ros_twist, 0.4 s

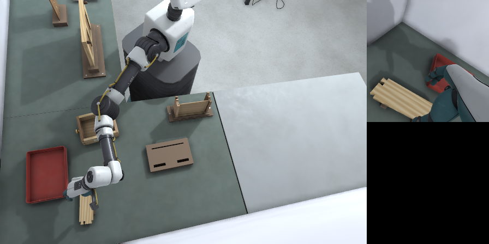R 275 -827 904, 8 -7 -99, -66 -75 0, 76, tips 15 1 125, 24 93 126, 6 92 126, -9 40 66, -21 39 60. Base. Camera 596 -732 2078, -18 37 -91, 75 65 11

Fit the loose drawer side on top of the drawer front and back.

twist: {linear: {x: -0.005, y: 0.000, z: -0.066}, angular: {x: 0.01, y: 0.00, z: 0.00}}
gripper: {position: 0.076}
thumb: {thumb_x: 0.000, thumb_y: 0.000, thumb_z: 0.000}
index: {index_x: 0.000, index_y: 0.000, index_z: 0.000}
middle: {middle_x: 0.000, middle_y: 0.000, middle_z: 0.000}
ring: {ring_x: 0.000, ring_y: 0.000, ring_z: 0.000}
little: {little_x: 0.000, little_y: 0.000, little_z: 0.000}
cmd_vel: {linear: {x: 0.000, y: 0.000}, angular: {z: 0.000}}
